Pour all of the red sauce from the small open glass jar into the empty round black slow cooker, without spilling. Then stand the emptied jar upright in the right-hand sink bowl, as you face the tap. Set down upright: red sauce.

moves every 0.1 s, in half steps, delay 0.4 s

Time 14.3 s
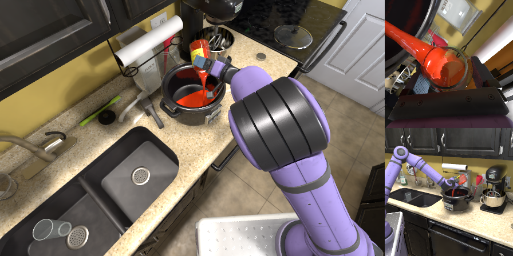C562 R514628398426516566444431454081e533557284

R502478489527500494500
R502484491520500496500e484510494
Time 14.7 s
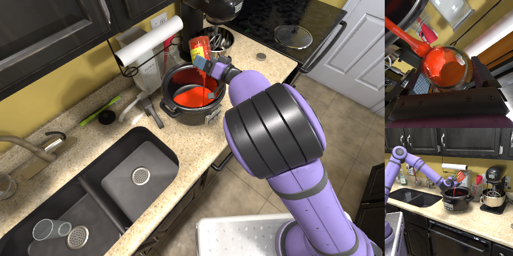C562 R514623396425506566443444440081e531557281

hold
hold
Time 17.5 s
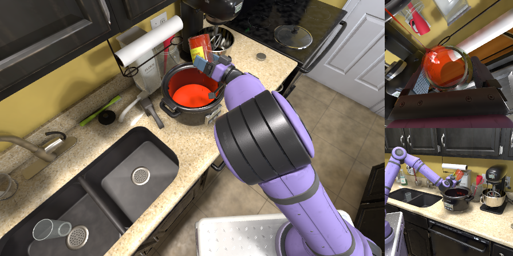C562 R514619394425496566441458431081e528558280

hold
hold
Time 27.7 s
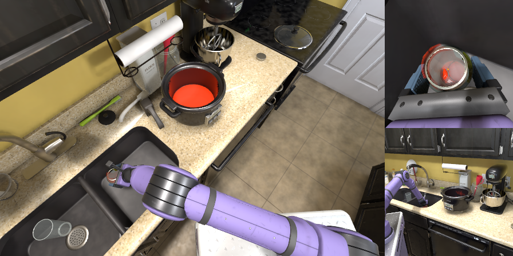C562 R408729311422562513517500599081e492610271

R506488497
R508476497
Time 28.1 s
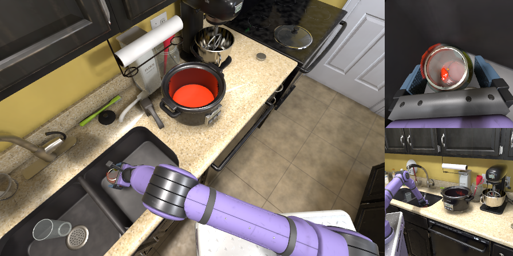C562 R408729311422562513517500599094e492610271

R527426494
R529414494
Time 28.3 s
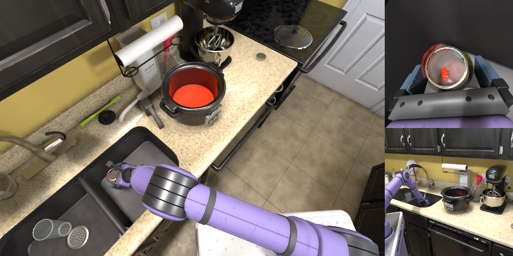C562 R408728311422562513517500599094e492609271

R529408494
R528406493
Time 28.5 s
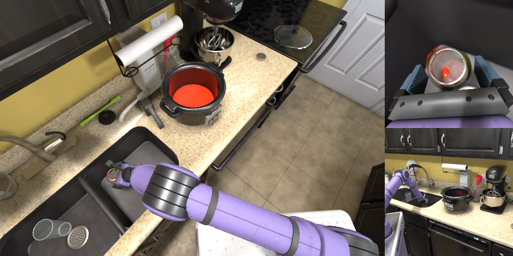C562 R410724311422562513517500599094e493605271

R528406493e542420487
R527410494
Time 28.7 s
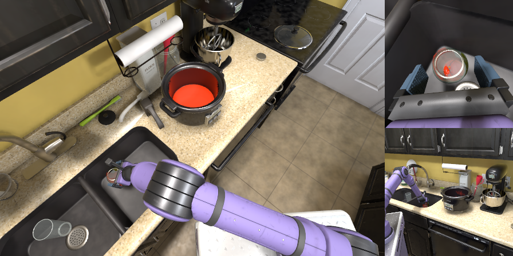C562 R412717310422562513517500599094e496598270

R524424495
R520438496
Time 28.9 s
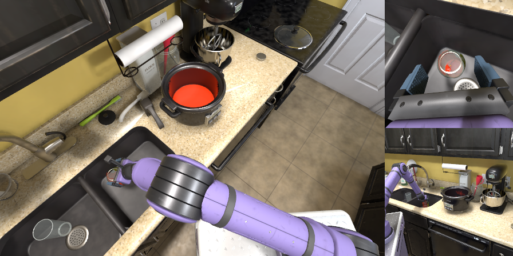C562 R415707310422562513517500599094e500588269

R512456495
R507474495
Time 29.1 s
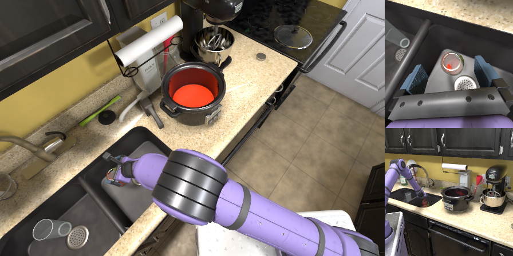C562 R418697309422562513517500599094e504579268

R504488496
hold
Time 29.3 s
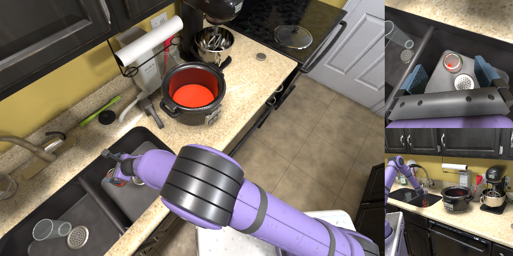C562 R421688309422562513517500599094e509572267

hold
R501498499
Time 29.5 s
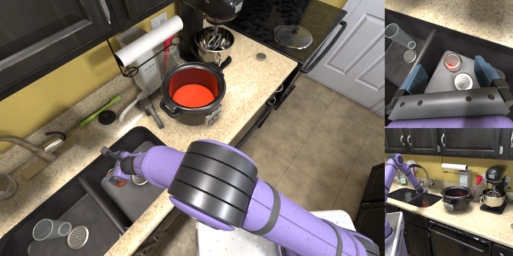C562 R422684309422562513517500599094e512568267

hold
hold
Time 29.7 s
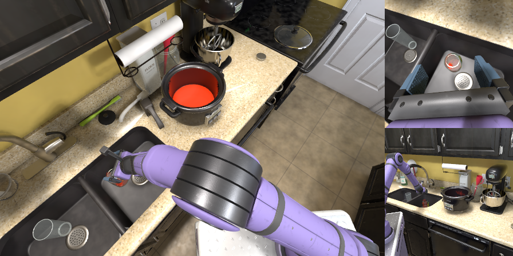C562 R423682309422562513517500599094e513567267

hold
hold
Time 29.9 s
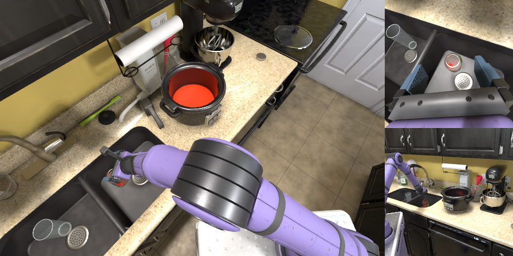C562 R423682309422562513517500599094e513567267

hold
hold
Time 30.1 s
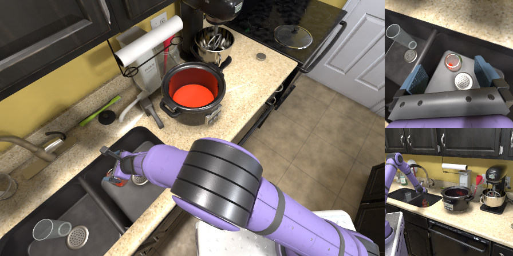C562 R423682309422562513517500599094e513567267

hold
hold
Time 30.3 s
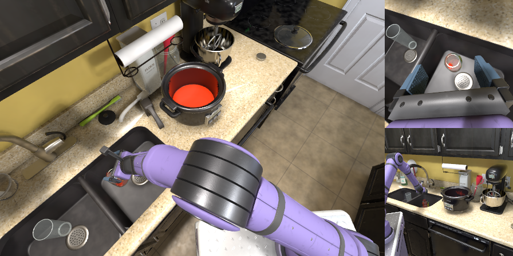C562 R423682309422562513517500599094e513567267

hold
hold
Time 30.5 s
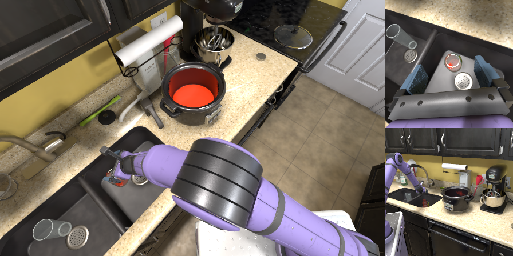C562 R423682309422562513517500599094e513567267

hold
hold
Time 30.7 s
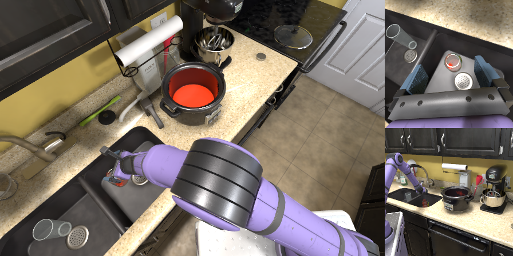C562 R423682309422562513517500599094e513567267

hold
hold
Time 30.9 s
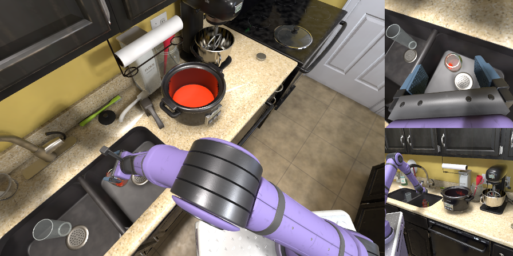C562 R423682309422562513517500599094e513567267

hold
hold
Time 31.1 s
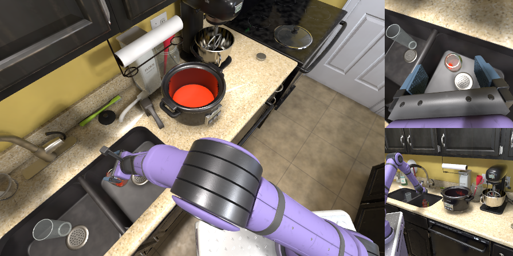C562 R423682309422562513517500599094e513567267

done
